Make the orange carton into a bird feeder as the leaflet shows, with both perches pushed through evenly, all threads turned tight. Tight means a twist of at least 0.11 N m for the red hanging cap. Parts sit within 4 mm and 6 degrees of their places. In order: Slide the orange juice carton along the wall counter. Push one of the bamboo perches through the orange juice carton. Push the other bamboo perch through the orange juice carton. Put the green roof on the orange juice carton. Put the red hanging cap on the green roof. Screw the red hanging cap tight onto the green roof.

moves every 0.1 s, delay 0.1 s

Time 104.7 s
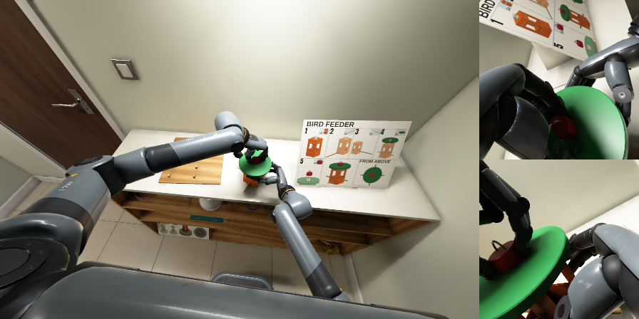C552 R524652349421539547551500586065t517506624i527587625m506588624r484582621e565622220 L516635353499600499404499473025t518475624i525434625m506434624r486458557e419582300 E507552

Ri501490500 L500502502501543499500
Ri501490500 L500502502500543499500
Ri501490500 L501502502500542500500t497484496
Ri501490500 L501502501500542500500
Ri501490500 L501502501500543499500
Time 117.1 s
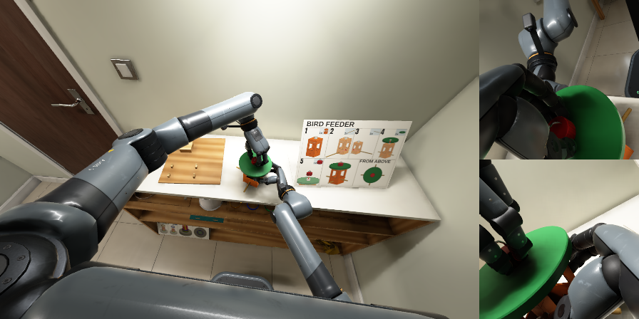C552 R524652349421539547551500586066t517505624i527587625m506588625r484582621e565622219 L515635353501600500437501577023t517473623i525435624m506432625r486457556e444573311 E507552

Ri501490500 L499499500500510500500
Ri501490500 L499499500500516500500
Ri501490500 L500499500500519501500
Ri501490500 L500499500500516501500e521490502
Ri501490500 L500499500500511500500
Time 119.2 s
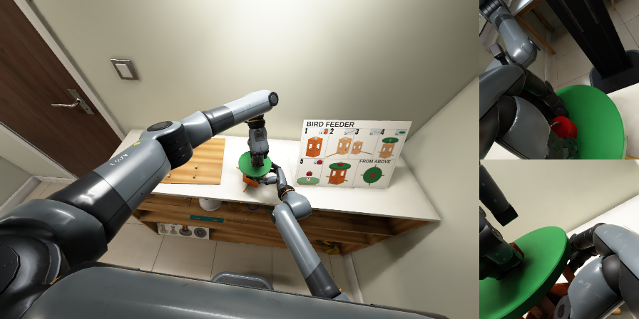C552 R523652349421539547551500586067t517504624i527587625m506587624r484582621e564622219 L515635353501600500478501598023t519474623i525435624m506434624r486457556e461568311 E507552

Ri501491500 L499499500500512500500
Ri501491500r500499500 L499499500500510500500
Ri501491500 L499499500500506500500
Rt499521499i501491500
Ri501491500
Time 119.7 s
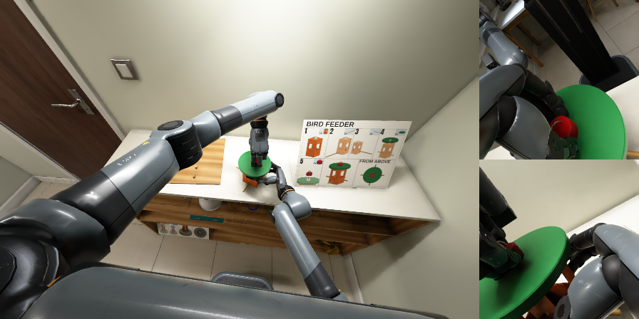C552 R523652349421539547551500586067t518504624i527587625m506587624r484582621e563622219 L515635353501600499493501600023t520474623i525434624m506435624r486457556e467567310 E507552

Ri501491500 Lt495472490m500514493
Ri501491500 Lt496481495i500509498m500510496
Ri501491500 Lt499496499i500502499m500502499
Ri501491500 Lt500501500i500499500m500499500
Ri501491500 Lt500501500i500499500m500498500
Ri501491500r500498500 Lt499502500i500498500m500499500
Ri501490500 Lt499502500i500497500m500499500
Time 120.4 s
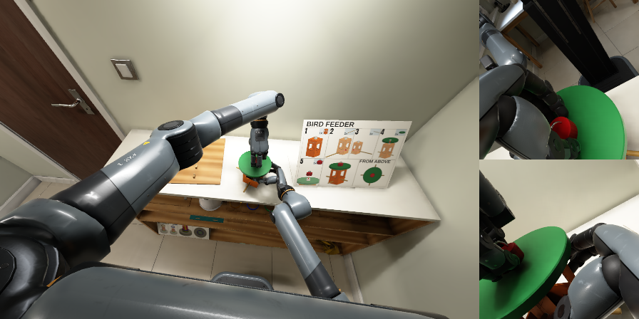C552 R523652349421539547551500586067t517504624i527587625m506588624r484582621e564622219 L515635353501600499494501600027t520476624i525433624m506432625r486457556e467567310 E507552

Ri501490500 Lt499506500i501493500m500493500r500501502
Ri501490500 Lt498510500i501488500m500486499r500501505
Ri501491500 Lt498509500r500501505
Ri501491500 Lt498506500m500494500r500501505
Ri501490500 Lr500501505
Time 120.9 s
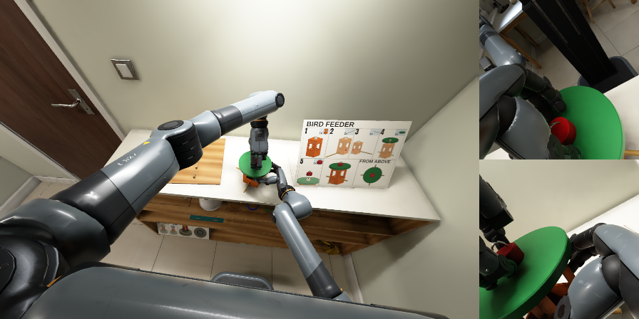C552 R524652349421539547551500586067t517504624i527587625m506588624r484582621e565622219 L515635353501600499494501600049t518485624i526421624m506419624r487458560e467567310 E507552

Ri501490500 Lr500501504
Ri501490500 Lr500501503
Ri501491500
Ri501491500
Ri501490500
Ri501490500 L500497500
Ri501490500 L500488500
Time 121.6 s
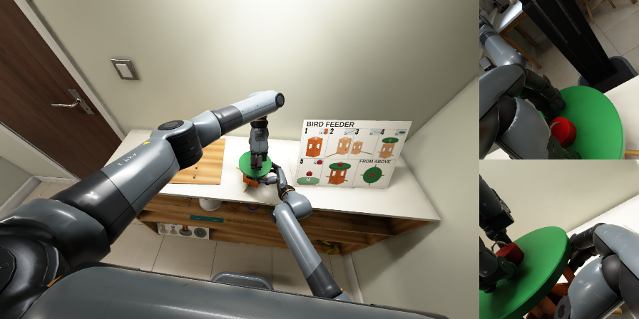C552 R524652349421539547551500586067t517504624i527587625m506588624r484582621e565622219 L515635353501600499494501600053t517488624i527419624m506418625r487460566e467567310 E507552

Ri501491500 L499480500
Ri501491500 L498477500500498500500
Ri501490500 L496479500500496500500
Ri501490500 L493484500499492499500
Ri501490500 L489488500498488499500e473498504
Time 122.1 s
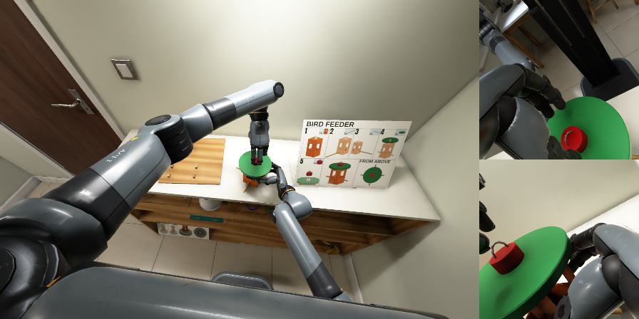C552 R524652349421539546551500586067t517504624i527587625m506588624r484582621e565622219 L514625353501600500491500600053t517488624i527419624m506418625r487460566e460565312 E507552

Ri501491500 L485491500498484499500e468499504
Ri501491500 L484493500498482499500
Ri501490500 L483494500497482498500
Ri501490500r500497499 L484493500497482498500
Ri501490500 L484494500498481499500
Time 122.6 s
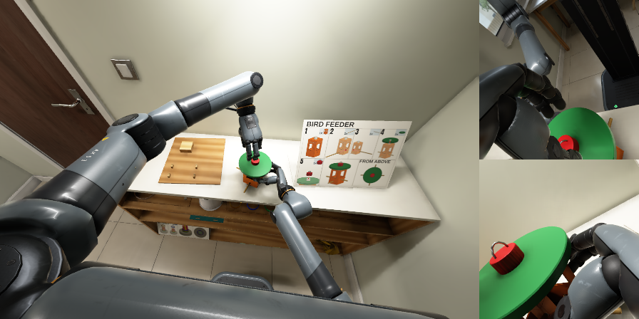C552 R524652349421539546551500586067t517504624i527587625m506588624r484582621e565622219 L507620353503600497463504593053t517488624i527419624m506418625r487460566e443566313 E507552

Ri501491500 L484494499498482499500
Ri501491500 L483494499497482498500
Rt501520499i501491500 L483494499497482498500
Ri501490500 L484494500498482498500
Ri501490500 L484494500498482498500e470498489
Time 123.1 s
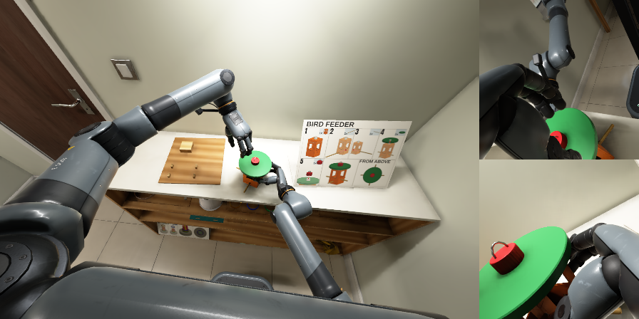C552 R524652349421539546551500586067t517504624i527587625m506588624r484582620e565622219 L498617352507600495434509574053t517488624i527419624m506418625r487460566e425568309 E507552

Ri501491500 L484494499498482499500
Ri501491500 L483494499497482499500
Ri501491500 L484493499497482498500
Ri501491500 L486494500498484498500
Ri501491500 L492497500499491499500
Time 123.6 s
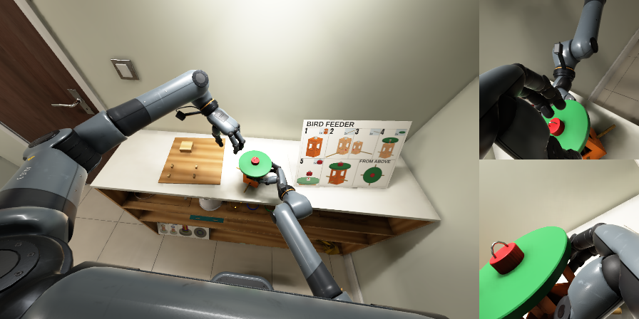C552 R524652349421539546551500586067t517504624i527587625m506588624r484582620e565622219 L489613352512599494413513547053t517488624i527419624m506418625r487460566e409567301 E507552

Ri501491500r500497500
Ri501490500
Ri501490500
Rt500513500i501494500m500495499r500498500 L500500500
Rt500503500i500499500m500499500r500499500
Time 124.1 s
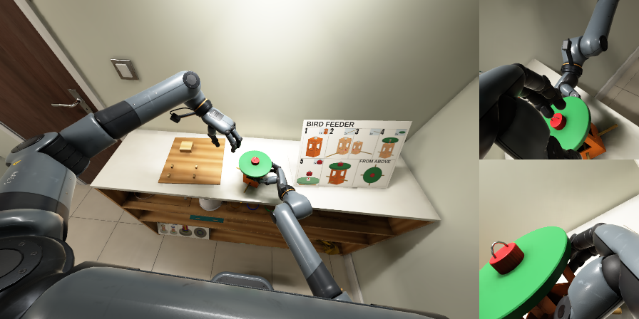C552 R524652349421539546551500586067t517504624i527588625m506588624r484582620e565622219 L487613352513599494409514540053t517488624i527419624m506418625r487460566e406567299 E507552

Rt500499500i500501500m500501500r500501500
Rt500499500i500501500m500501500r500502500
Rt500498500i500502500m500502500r500503500
Rt500498500i500503500m500503500r500503500
Rt500493500i501508500m500508500r499509500
Rt500489499i501512500m500513500r498517500
Rt500492499i501510500r499513500
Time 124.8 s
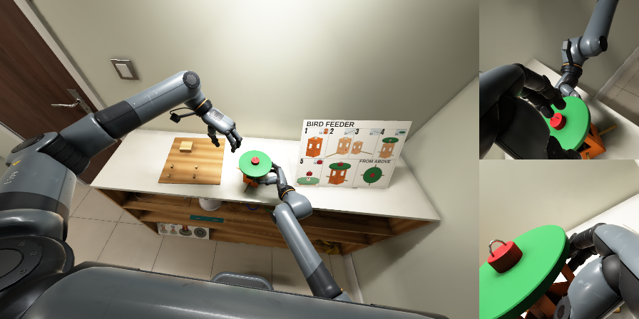C552 R524653349421540546551501586078t517499624i528593625m506593624r484587621e565622219 L487613352513599494409514540053t517488624i527419624m506418625r487460566e406567299 E507552

Rt500496499r499508500
Rr500504500
hold
hold
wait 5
R509499494
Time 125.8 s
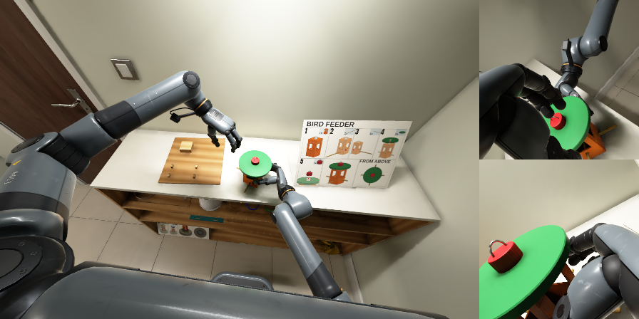C552 R524653349421539546551501586095t517491623i529602625m506603624r482603621e565622219 L487613352513599494409514540053t517488624i527419624m506418625r487460566e406567299 E507552

R517497489
R521496487
R521495488
R520494488
R518491489
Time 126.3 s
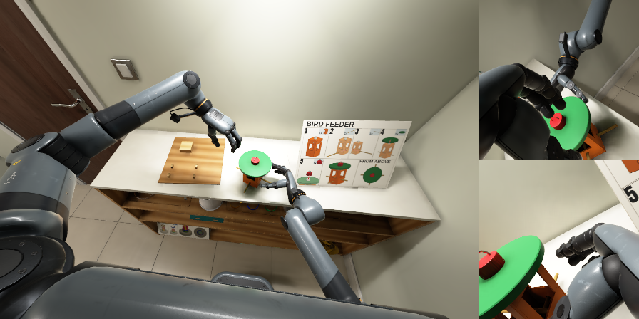C552 R533651343421540546551501586095t517491623i529602625m506603624r482603621e573620214 L487613352513599494409514540053t517488624i527419624m506418625r487460566e406567299 E507552

R517486490
R515482491
R515479491
R513480492
R508486495
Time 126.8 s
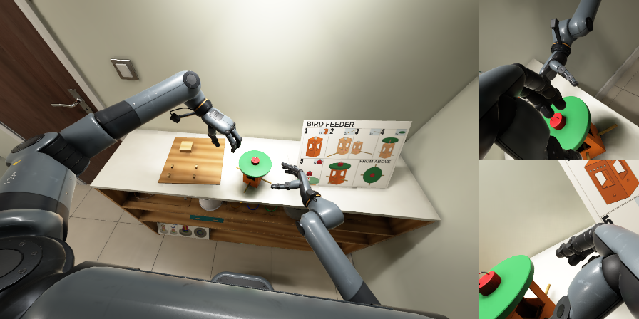C552 R542642338421540547551500586095t517491623i529602625m506603624r482603621e583616208 L487613352513599494409514540053t517488624i527419624m506418625r487460566e406567299 E507552

hold
hold
hold
hold
hold
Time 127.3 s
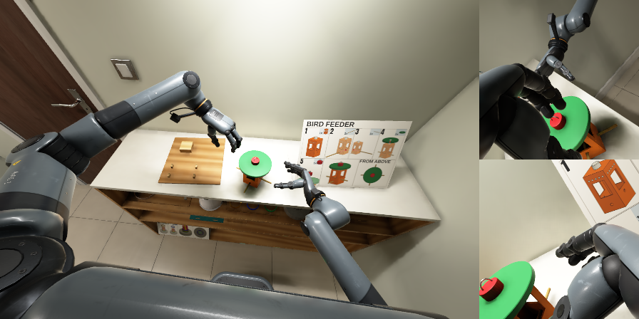C552 R543640337421539546551501586095t517491623i529602625m506603624r482603621e585615207 L487613352513599494409514540053t517488624i527419624m506418625r487460566e406567299 E507552

hold
hold
hold
hold
hold
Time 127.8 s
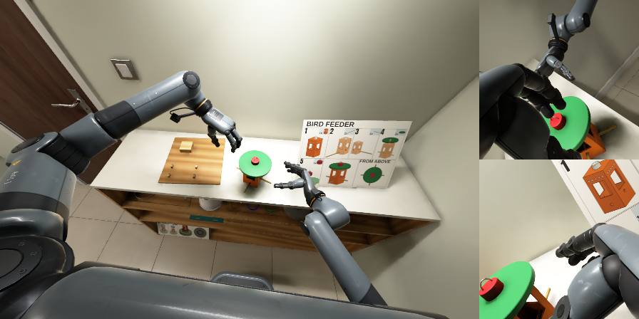C552 R543640337421539546551500586095t517491623i529602625m506603624r482603621e585615207 L487613352513599494409514540053t517488624i527419624m506418625r487460566e406567299 E507552

done
